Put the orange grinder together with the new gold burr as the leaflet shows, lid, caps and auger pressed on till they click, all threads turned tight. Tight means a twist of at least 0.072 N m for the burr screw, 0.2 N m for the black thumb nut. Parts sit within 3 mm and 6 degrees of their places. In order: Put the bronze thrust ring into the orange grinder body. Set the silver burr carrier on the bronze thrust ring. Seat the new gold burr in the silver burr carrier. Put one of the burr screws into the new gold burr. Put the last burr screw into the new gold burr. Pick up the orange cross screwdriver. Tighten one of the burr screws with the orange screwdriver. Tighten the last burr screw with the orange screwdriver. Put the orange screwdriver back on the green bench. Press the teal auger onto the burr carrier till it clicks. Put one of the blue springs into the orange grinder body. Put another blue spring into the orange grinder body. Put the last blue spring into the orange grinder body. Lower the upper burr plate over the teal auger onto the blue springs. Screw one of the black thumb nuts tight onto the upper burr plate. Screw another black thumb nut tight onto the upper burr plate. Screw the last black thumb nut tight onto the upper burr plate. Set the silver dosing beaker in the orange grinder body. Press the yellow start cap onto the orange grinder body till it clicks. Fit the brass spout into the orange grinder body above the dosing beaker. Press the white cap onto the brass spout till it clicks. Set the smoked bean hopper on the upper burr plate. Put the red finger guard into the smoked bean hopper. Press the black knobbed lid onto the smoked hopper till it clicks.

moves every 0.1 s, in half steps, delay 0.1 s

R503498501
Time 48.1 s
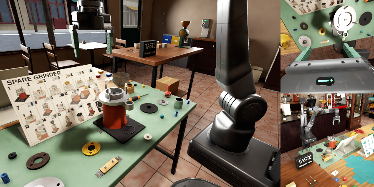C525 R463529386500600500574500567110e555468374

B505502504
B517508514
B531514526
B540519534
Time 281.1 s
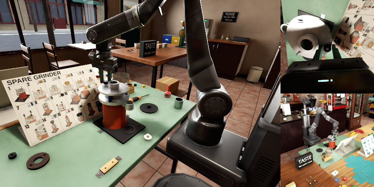C525 R461573432500600500404500529032e532468396

R502498499500500500468
hold
hold
hold
hold
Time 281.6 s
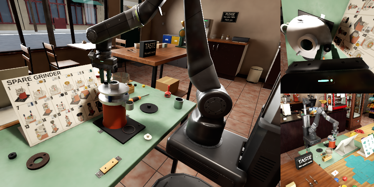C525 R461573432500600500404500529025e532468396

hold
R504498500501526502500
R504498500501574502500
R504498500500608500500
R504498500500618500500
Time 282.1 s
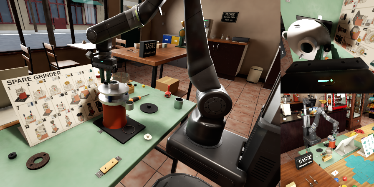C525 R461573432500600500415500553024e533468396

R504498500501618502500
R504498500500618500500
R504498500500618500500
R504498500500618500500
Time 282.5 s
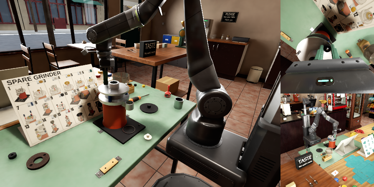C525 R461573432500600500488500599024e533468396

R504498500500618500500
R504498500500618500500
R504498500500618500500
R504498500500618500500
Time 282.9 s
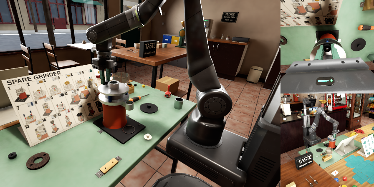C525 R461573432500600500570500571024e533468396

R504498500500618500500
R504498500500618500500
R504498500500618500500
R504498500500618500500
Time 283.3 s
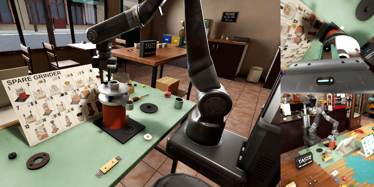C525 R461573432500600500600500490024e533468396

R504498500500618500500
R504498500500618500500
R504498500500618500500
R504498500500618500500
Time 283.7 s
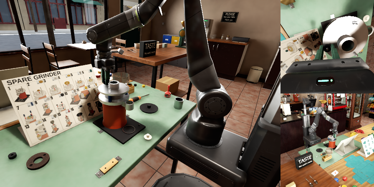C525 R461573432500600500555500416024e533468396

R504498500500592500500
R504498500500544500500
R504498500500512500500
hold
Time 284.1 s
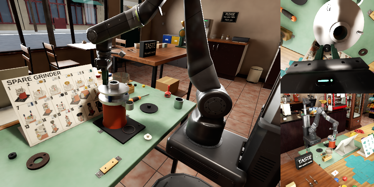C525 R461574432500600500494500400024e533468396

hold
R504498500500500500510
R504498500500500500507
hold
hold
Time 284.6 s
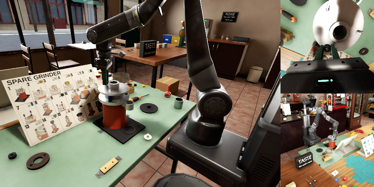C525 R461574432500600500493500400026e533468396

hold
hold
R502498499500472500500
R502498499500426500500
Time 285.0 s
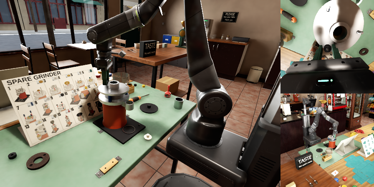C525 R461573432500600500496500400031e533468396

R502500499500394500500
R502500499500384500500
R502498499500382500500
R502498499500382500500
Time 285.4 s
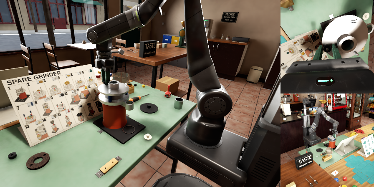C525 R461574432500600500568500427031e532468396

R502498499500382500500
R502498499500384500500
R503498501500384500500
R503498501500382500500
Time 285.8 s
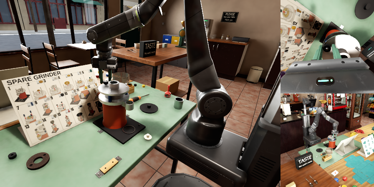C525 R461573432500600500600500507031e533468396

R502500499499382498500
R502500499500384500500
R502498499500384500500
R503498501500382500500
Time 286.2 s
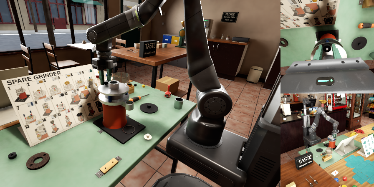C525 R461574432500600500557500582031e532468396

R502498499500382500500
R502498499500382500500
R502498499500382500500
R502500499500384500500
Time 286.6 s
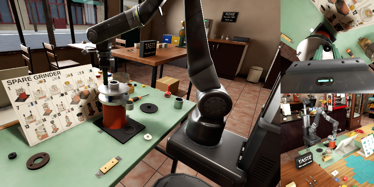C525 R461573432500600500460500592031e532468396

R502500499500384500500
R502498499500382500500
R503498501500408500500
R504498500501458502500
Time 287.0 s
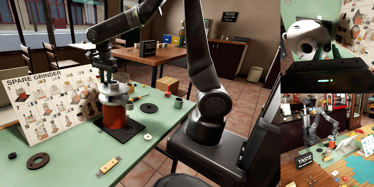C525 R461574432500600500408500539031e532468396

R504498499501490502500
R502498499
hold
R502498499500500500469
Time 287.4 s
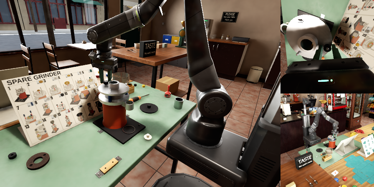C525 R461574432500600500404500529031e533468396

hold
hold
hold
hold
hold
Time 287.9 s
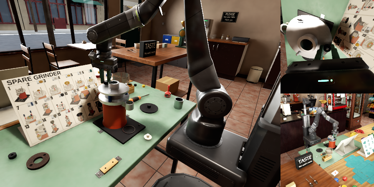C525 R461573432499600500404499529025e533468396

R503500501500528500500
R503498501499576498500
R502498499499606498500
R502498499500616500500
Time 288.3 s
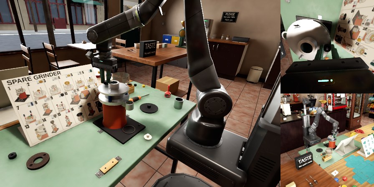C525 R461573432500600500416500554024e533468396

R502498499500618500500
R502498499498618501500
R503498501498618501500
R503498501500616500500
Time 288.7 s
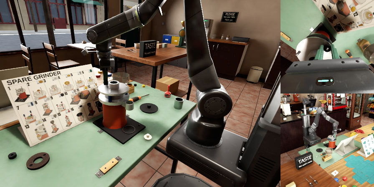C525 R461573432500600500489500599024e532468396

R503498501500616500500
R502498499500618500500
R502498499500618500500
R503498501500618500500
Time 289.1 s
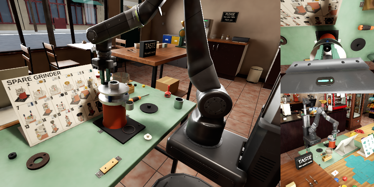C525 R461574432500600500570500571024e532468396

R503498501500618500500
R503498501500618500500
R503498501500616500500
R503498501500616500500
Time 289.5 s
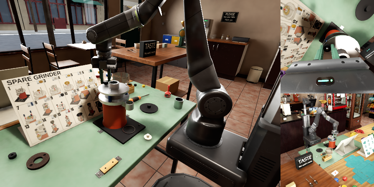C525 R461574432500600500599500489024e532468396

R503498501500618500500
R503498501500618500500
R503498501500618500500
R503500501500618500500
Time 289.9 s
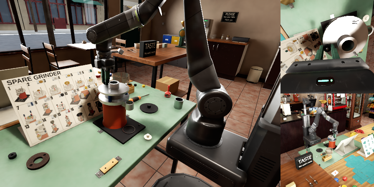C525 R461574432500600500554500416024e532468396

R503500501500594500500
R502498499502548499500
hold
hold
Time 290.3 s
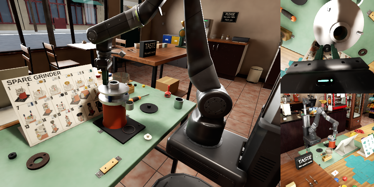C525 R461574432500600500494500400024e532468396

R501498502501502502521
hold
hold
hold
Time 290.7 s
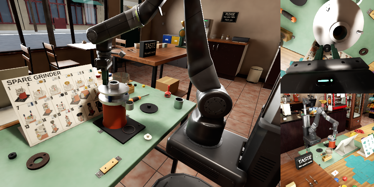C525 R461574432500600500493500400037e532468396

R504500499500500500500
hold
hold
R502498499
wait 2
R502498499500450500500
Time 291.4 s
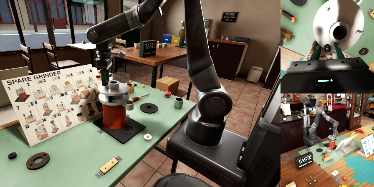C525 R461574432500600500493500400045e532468396

R502498499500400500500
R502498499500384500500
R502500499500392500500
R503500501500432500500
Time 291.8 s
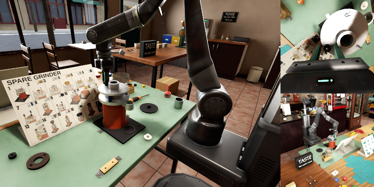C525 R461574432500600500550500413045e532468396

R503498501
hold
hold
R502498499500500500460
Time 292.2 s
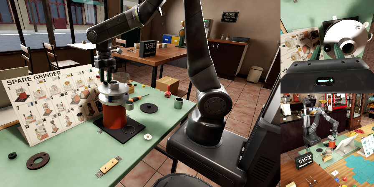C525 R461574432500600500573500432045e532468396

R502500499500500500460
R502500499500500500460
hold
R502498499500500500475
hold
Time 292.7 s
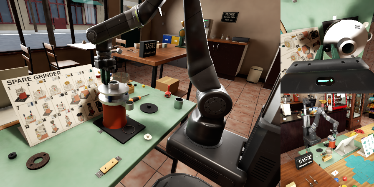C525 R461574432501600500574500432024e532468396

R502498499501508502500
R502498499501550502500
R502498499500596500500
R502498499500616500500
R504498500500612500500
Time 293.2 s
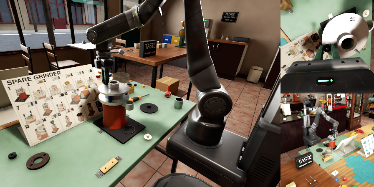C525 R461574432500600500545500411025e532468396

R504498500500572500500
R502498499500528500500
hold
hold
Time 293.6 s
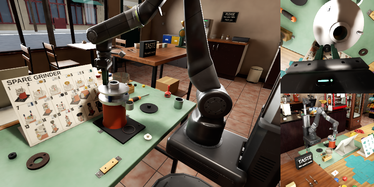C525 R461574432500600500494500400025e532468396

hold
hold
R502498499501500502500
hold
hold
R502498499501500502521
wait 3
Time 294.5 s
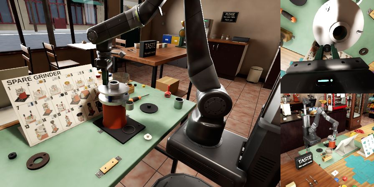C525 R461574432500600500493500400033e532468396

R503496501500500500500
R503480501
R503462501500498500500
R506444511500492500500
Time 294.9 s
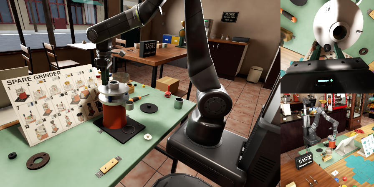C525 R461572432500600500493500400045e533467396

R511436530500484500500
R520454565500470500500
R528478596500458500500
R533496611500450500500
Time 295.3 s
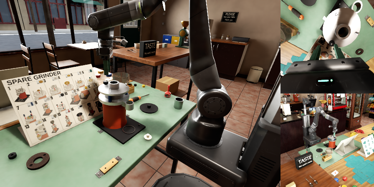C525 R463561439500600500507500400045e538466397

R534506613500444500500
R533512611500440500500
R533516610500436500500
R534520609503432501500
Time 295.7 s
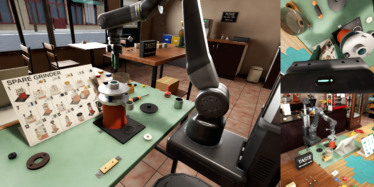C525 R470561464500600499546499411045e535469408

R534522609503432501500
R534526607502430499500
R532530608502428499500
R532532608500426500500
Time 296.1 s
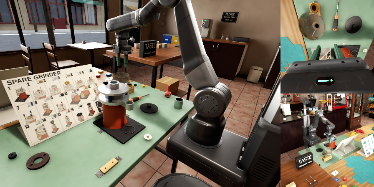C525 R477567489500600499584500446045e532475422

R531534606500426500500
R532538603502428499500
R532540601503428501500
R530544602501428502500
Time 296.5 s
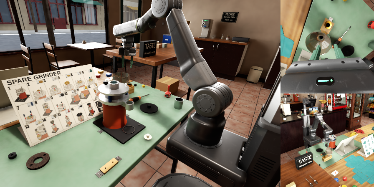C525 R484575513500600499600500499045e529485438

R529548600500430500500
R528554596502434499500
R528558592503436501500
R527566588503440501500
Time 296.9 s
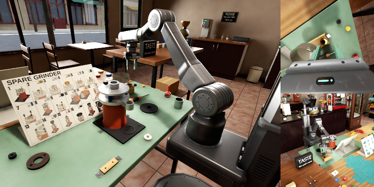C525 R490586535500600499587500550045e527500455

R525574583502444499500
R519582568502448499500
R515584552503456501500
R509570531501468502500
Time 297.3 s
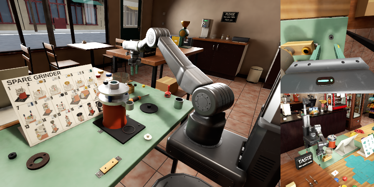C525 R496602553501600499557500582045e527521469

R504550511500480500500
R500524500502490499500
hold
R499498498
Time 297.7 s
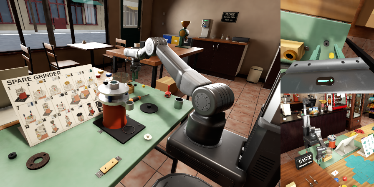C525 R497614558500600499542500591045e526531473

hold
R500502496
R504514492
R505530492
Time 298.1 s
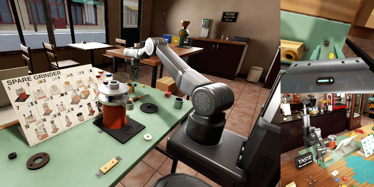C525 R497615558500600500542500591045e526531473

R504540492
R504542492
R502536495
R501524497
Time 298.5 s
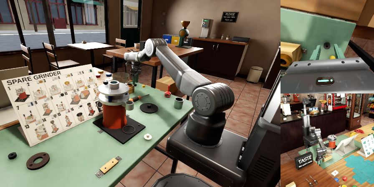C525 R498623557500600500542500591045e526533474

R499512498
hold
hold
R501496497
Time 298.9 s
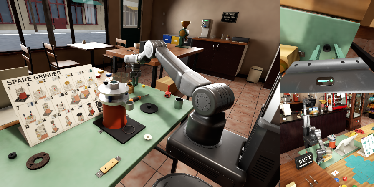C525 R498627557500600500542500591045e526535474

hold
hold
hold
R499496496
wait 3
R501498497500500500460
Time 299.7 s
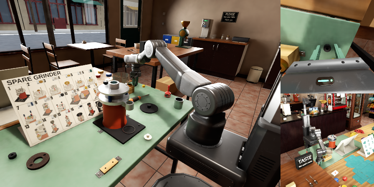C525 R498626556500600500542500591045e526534474

R501498497500500500460
R499498498500500500460
hold
R501498497500500500461
R501498497
R501488497
